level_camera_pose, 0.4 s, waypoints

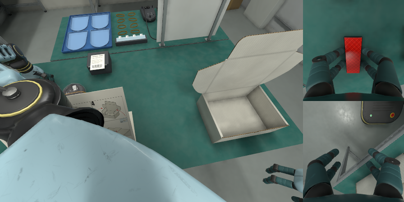R 425 502 -23, 0 100 0, -82 0 58, 67, tips 18 -41 131, 19 42 132, -19 41 131, -19 -41 131. L -576 583 429, 0 100 0, -31 0 -95, 39, tips 19 26 131, 19 -28 131, -19 -29 131, -19 27 131. Base. Head 35 60. Camera 598, 0 87 50, 100 0 0
R606625244500600500418500558067t500500500i500500500m500500500r500500500 L356646357500600500469500405039t500500500i500500500m500500500r500500500 B500500500 E500500

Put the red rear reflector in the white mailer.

R606625244500600500419500558067i500499500 L364628360501600500470500405021t500492498i500513497m500513497r500487497 B500501500 E498500
